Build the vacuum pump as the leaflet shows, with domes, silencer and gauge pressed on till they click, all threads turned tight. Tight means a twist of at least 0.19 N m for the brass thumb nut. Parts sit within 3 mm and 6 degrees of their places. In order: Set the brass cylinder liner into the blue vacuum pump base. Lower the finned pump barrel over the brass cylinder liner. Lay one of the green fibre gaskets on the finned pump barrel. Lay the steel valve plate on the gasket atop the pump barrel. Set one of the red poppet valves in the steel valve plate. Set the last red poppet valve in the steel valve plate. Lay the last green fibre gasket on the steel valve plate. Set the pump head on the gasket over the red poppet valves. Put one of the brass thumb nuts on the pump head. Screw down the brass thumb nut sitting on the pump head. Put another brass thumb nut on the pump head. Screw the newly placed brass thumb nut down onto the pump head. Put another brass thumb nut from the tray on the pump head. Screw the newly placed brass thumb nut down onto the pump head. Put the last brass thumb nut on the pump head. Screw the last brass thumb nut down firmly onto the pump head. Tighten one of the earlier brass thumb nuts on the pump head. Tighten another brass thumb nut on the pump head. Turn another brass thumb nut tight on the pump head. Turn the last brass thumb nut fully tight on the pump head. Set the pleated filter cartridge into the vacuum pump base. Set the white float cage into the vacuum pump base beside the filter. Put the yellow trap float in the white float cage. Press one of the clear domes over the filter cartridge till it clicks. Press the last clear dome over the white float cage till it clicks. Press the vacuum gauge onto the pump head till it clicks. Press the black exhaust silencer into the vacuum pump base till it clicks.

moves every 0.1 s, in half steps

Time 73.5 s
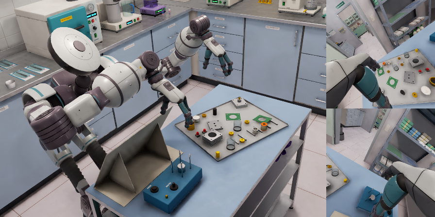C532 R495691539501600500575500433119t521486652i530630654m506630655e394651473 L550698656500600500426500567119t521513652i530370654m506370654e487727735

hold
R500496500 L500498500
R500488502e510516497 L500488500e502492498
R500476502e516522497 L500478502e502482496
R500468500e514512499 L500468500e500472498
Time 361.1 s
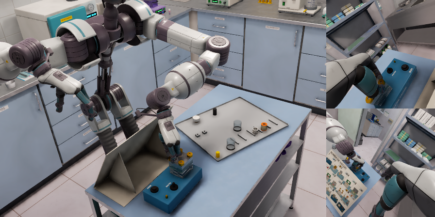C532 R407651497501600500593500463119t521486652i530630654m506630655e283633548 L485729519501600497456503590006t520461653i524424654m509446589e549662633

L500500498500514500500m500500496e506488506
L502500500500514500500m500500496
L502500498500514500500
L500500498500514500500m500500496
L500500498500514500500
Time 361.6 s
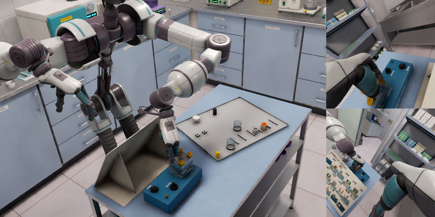C532 R407651497500600500593500463119t521486652i530630654m506630655e283632548 L485729519501600497467503595005t522461653i526425654m509446583e551660635

L500500498500512502500m500500497
L500500498500508502500i504532486m500499498
L500500498500506500500
L500500498500504500500
L500500498500504500500
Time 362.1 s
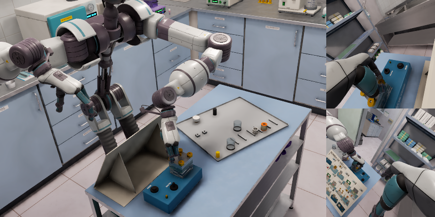C532 R407651497500600500593500463119t521486652i530630654m506630655e283632548 L485729519501600497474503597006t523461653i524425654m509445579e552659636

L500500500500506500500
L500500498500510500500
L500500498500514500500
L502500498500514500500
L500500498500514500500e506488506
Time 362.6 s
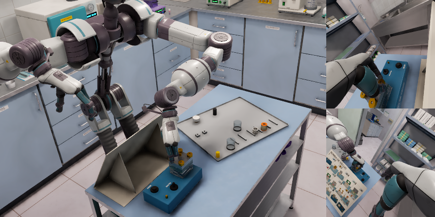C532 R407651497500600500593500463119t521486652i530630654m506630655e283632548 L485729519501600497483503599006t524461653i524425654m509445579e553658637

hold
hold
L500500498500502502500
hold
hold
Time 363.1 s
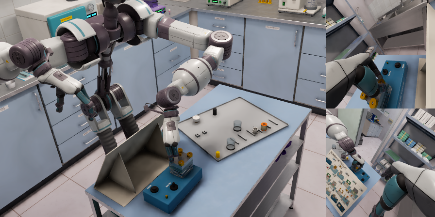C532 R407651497500600500593500463119t521486652i530630654m506630655e283632548 L485729519500600497487503599006t525461653i524425654m509445579e553657638

hold
L498500498500506500500t499466486m500499499
L500500498500510500500
L500500498500512500500
L500500498500512500500
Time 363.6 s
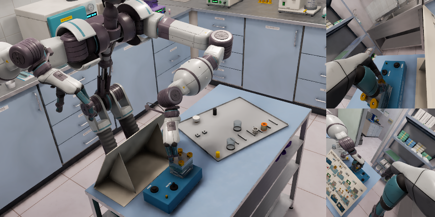C532 R407651497500600500593500463119t521486652i530630654m506630655e283632548 L485729519500600497493503600006t525461653i524425654m509444579e554657639

L500500498500510500500
hold
L498500498500506500500
L498500498500506500500
Lt497466486i506533485
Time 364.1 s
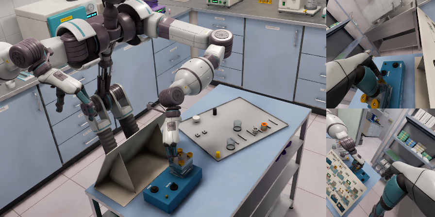C532 R407651497500600500593500463119t521486652i530630654m506630655e283632548 L485729519500600497499503600006t526461653i524425654m509444578e554656639

L500500500500504500500
hold
hold
Lt496474491i504526490
Lt498491498i501509498
Lt500501500i500499500
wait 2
Lt499500500i500500499
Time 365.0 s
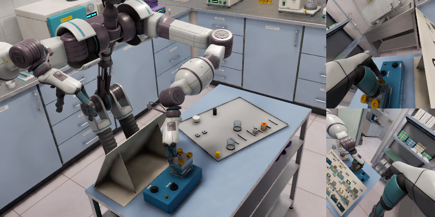C532 R407651497500600500593500463119t521486652i530630654m506630655e283632548 L485729519500600497500503600010t526464653i524422655m509444578e554656639

Lt500502500i500498500
L500496500t498505500i499495500m500501504
L500476500t496505499i499495500m500502508e504480498
L502456500500498500500t496502500i499497500m500502509e506468500
L510448501500488500500m500501509e506470502
L518452503500476502500e504478502
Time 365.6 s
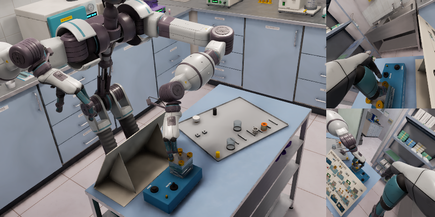C532 R407651497501600500593500463119t521486652i530630654m506630655e283632548 L486721519500600497497503600016t522468653i523417655m509446588e555651639

L522472505502468502500t499499500
L526490508502466500500m499499502
L526500506500464498500
L528500506500464498500
L526498506500464498500m500500501e495500492
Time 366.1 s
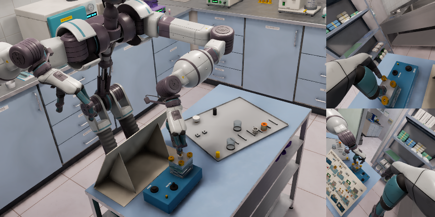C532 R407651497500600500593500463119t521486652i530630654m506630655e283633548 L492718521500600497468503595015t522467653i523417655m508446592e555651639

L526498506500464498500e493498489
L526498506500464500500e493500487
L526502506502464500500
L526500506502464498500
L526498506500464498500
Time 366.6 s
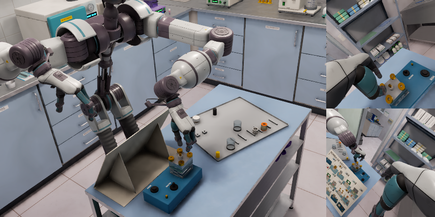C532 R407651497500600500593500463119t521486652i530630654m506630655e283633547 L500717523501600498436502577015t521467653i523417655m508446593e553652637

L524506506500464498500
L522514505500468498500e489510485
L514526503500480498500e491512489
L506534500502492498500e492514493
L502526500502498500500
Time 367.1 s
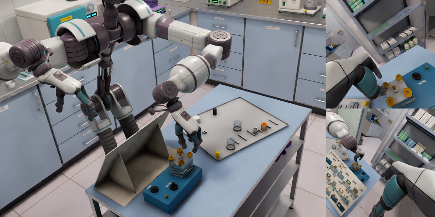C532 R407651497500600500593500463119t521486652i530630654m506630655e283632548 L505722524502600498420503560015t521467653i523417655m508446593e551656634

L500508500
hold
hold
hold
L500514500
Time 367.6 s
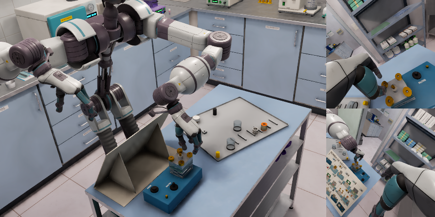C532 R407651497500600500593500463119t521486652i530630654m506630655e283632548 L505723524502600498420502560015t521467653i523417655m508446593e551656634

L500526500500500498500
L500528500
L500520498
L500512500
hold
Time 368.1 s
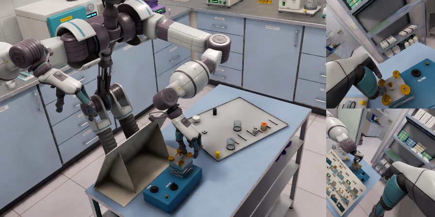C532 R407651497500600500593500463119t521486652i530630654m506630655e283632548 L505729524503600498420503560015t521467653i523417655m508446593e550660634

hold
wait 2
Lt500499500i500501500
L500500500t500496500i501505500
hold
Lt500496500i500505500
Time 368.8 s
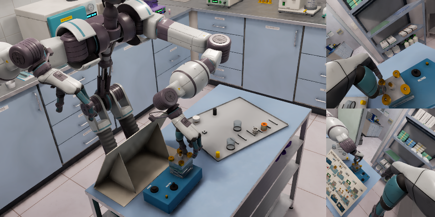C532 R407651497500600500593500463119t521486652i530630654m506630655e283632548 L505729524503600498420503560010t522464653i524421655m508446593e550660634

Lt500496500i500505500
Lt500494498i500506498
L500500500500502500500t502482494i503518494m500500497
Lt503471489i505528488m500501496
L500500500498502500500t504468488i506530487
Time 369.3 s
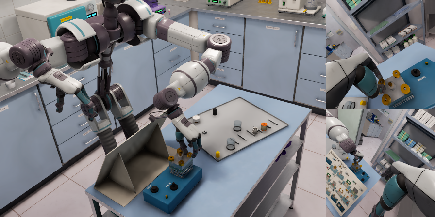C532 R407651497500600500593500463119t521486652i530630654m506630655e283632548 L505729524503600498421503561006t521461652i524424654m508446590e550660634

L500500500498502500500i506530487m500500496
L500500500500504500500m500500496
L500500500500508500500m500500496e506490504
L500500500500512500500m500500496
L502498500500516500500
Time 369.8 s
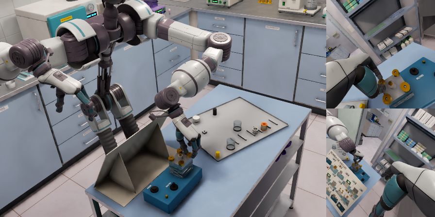C532 R407651497501600500593500463119t521486652i530630654m506630655e283632548 L505729524502600498426503567005t521461652i524424654m509446584e552659636

L502498500500516500500m500500496
L502500500500514500500
L500500498500514500500m500499497
L500500498500514500500
L500500500500516500500
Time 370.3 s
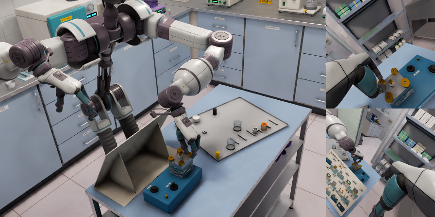C532 R407651497501600500593500463119t521486652i530630654m506630655e283632548 L505729524503600498436503576006t523461652i524424654m509445580e554658639

L500500500500516500500t502469488i505529488m500499499
L502500500500514502500
L502500498500514502500e507490513
L502500500500498500500
Li492517491
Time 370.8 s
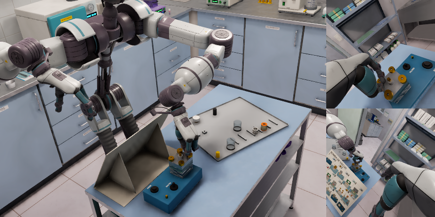C532 R406651497501600500593499463119t521486652i530630654m506630655e283632548 L503729525502600498441503581000t519455651i532447646m509444579e555656641

Lt507472489i496507497
L515498493t507474490i498506498
Lt507474490i499509496
Lt508472489i500510495
L502502498500500500500i499509496
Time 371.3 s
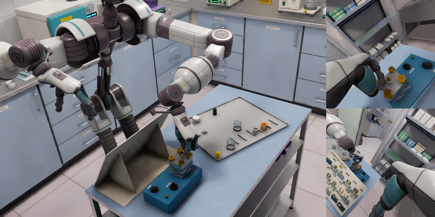C532 R407650497501600500593499463119t521486652i530630654m506630655e283632548 L502729525501600498441503581000t518453651i530446648m509444579e555657641

L502504496t506471489
Li501513493
L514504503t510471489
hold
Li502514493
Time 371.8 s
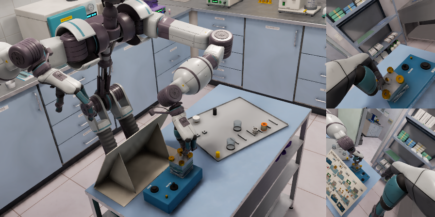C532 R407651497501600500593500463119t521486652i530630654m506630655e283632548 L501729524501600498442503581000t515451651i528445648m509444579e554657640

Li503514493
L502502498500500500500i503513493
Lt509472488
Li504512493
Lt509473488i505512493
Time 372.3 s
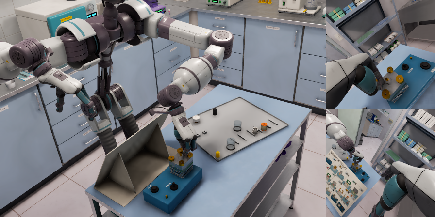C532 R407651497500600500593500463119t521486652i530630654m506630655e283632547 L501729524501600498442503581000t514451651i527446649m509444579e554657640

Lt509474488i505511493
L500500498t508475488
hold
Lt508476488
Lt508479490i504510494
Lt507483492i506504497
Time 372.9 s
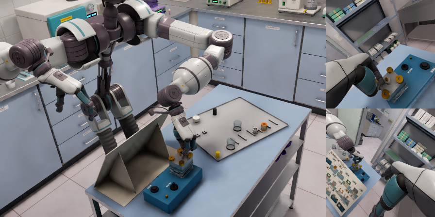C532 R407651497500600500593500463119t521486652i530630654m506630655e283632548 L501729524501600498442503581000t513450649i527446648m509444579e554657640

L512502499t506488495i505498500m500500502
L524502498500498498500t504504500i502483505m500501507
L520506495500496498500t500521503i496470508m500502510
L514508495t500524504i495469508m500500507
Lt501520504i494470507m500500507
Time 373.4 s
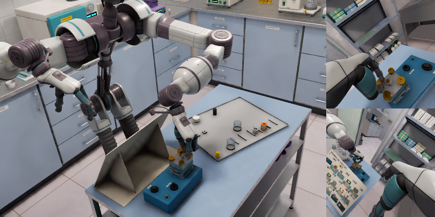C532 R406651497501600500593499463119t521486652i530630654m506630655e283632548 L502728524502600497441503581006t517465651i530431652m509446588e554657640

Lt502507502i493475505m500500505
L506504502t503500501i497496500
Lt503497500i499505499
L498490502t503495500i501507499
L496476500t503494500i500505499
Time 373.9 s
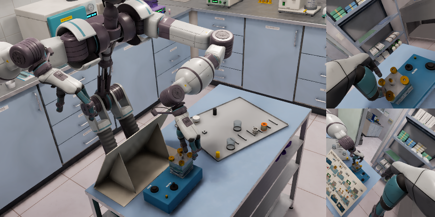C532 R407651497500600500593500463119t521486652i530630654m506630655e283632547 L505728524502600498440503580020t521470653i524413656m509446593e555657641

L500468498t500498500
L500472500i499502500e504478500
L500480500
L500490500500502500500i499501500
hold
